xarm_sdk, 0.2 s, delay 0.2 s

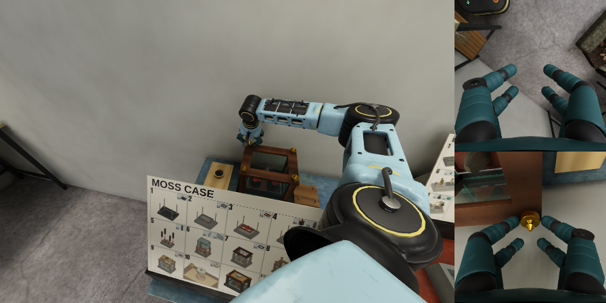R 506 -497 209, 23 -33 -92, 83 55 1, 29, tips 18 -22 131, 19 23 131, -19 18 130, -19 -18 130. L 444 393 297, 0 0 -100, 10 100 0, 36, tips 19 26 131, 19 -26 131, -19 -26 131, -19 26 131. Base. Head -39 44. Camera 118 -51 697, 56 -45 -70, -62 -78 0
right.set_servo_cartesian([506.1, -496.6, 209.1, 179.4, 23.6, 123.2])
right.set_gripper_position(219)
right.move_thumb(18.2, -22.5, 130.9)
right.move_index(18.6, 22.5, 131.2)
right.move_middle(-18.6, 18.0, 129.7)
right.move_ring(-18.6, -17.9, 129.8)
left.set_servo_cartesian([444.0, 393.0, 296.9, -179.9, 0.3, 174.4])
left.set_gripper_position(271)
left.move_thumb(18.8, 25.6, 131.2)
left.move_index(18.6, -26.2, 131.0)
left.move_middle(-18.6, -26.1, 131.3)
left.move_ring(-18.6, 25.7, 131.0)
base.move(0.0, 0.0, 0.0)
head.move(-38.7, 44.1)

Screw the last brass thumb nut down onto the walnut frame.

right.set_servo_cartesian([514.0, -482.9, 208.5, 182.3, 21.8, 181.9])
right.set_gripper_position(218)
right.move_thumb(17.9, -21.6, 130.8)
right.move_index(18.6, 22.3, 131.1)
right.move_middle(-18.6, 22.0, 130.3)
right.move_ring(-18.6, -22.3, 130.6)
left.set_servo_cartesian([444.0, 393.0, 297.0, -179.9, 0.4, 174.4])
left.move_thumb(18.8, 25.6, 131.1)
left.move_index(18.6, -25.8, 130.9)
left.move_middle(-18.6, -25.9, 131.2)
left.move_ring(-18.6, 25.3, 130.9)
base.move(-0.1, 0.0, 0.0)
